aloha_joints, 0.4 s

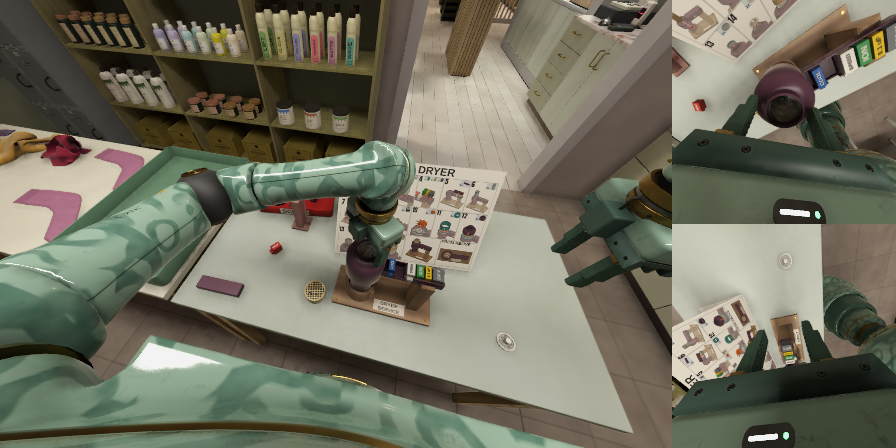R joints 103 71 -89 127 138 -117 7, 357 -303 335, -1 1 -100, -100 2 1, 48. L joints 71 13 -75 103 116 -130 -95, 389 1 225, 0 -1 -100, -73 -69 1, 70. Torso joints 393. Base. Head 12 52. Camera 121 15 643, 60 13 -79, 21 -98 0
[1.234, 0.221, -1.305, 1.804, 2.018, -2.264, -1.659, 0.63, 1.802, 1.240, -1.560, 2.216, 2.404, -2.041, 0.115, 0.44, 0.393, 0.000, 0.000, 0.000, 0.210, 0.908]

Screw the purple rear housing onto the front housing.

[1.340, 0.242, -1.418, 1.802, 2.009, -2.096, -0.891, 0.63, 1.803, 1.240, -1.560, 2.216, 2.405, -2.042, 0.116, 0.44, 0.393, 0.000, 0.000, 0.000, 0.208, 0.907]
